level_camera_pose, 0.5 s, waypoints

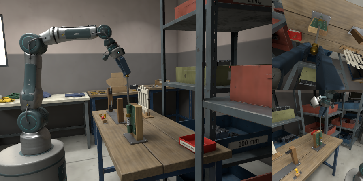R -56 27 1071, 42 89 15, -32 -1 95, 22. Camera 415, 0 12 99, 100 3 0
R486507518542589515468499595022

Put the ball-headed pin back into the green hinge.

R486536518542589515468499595013
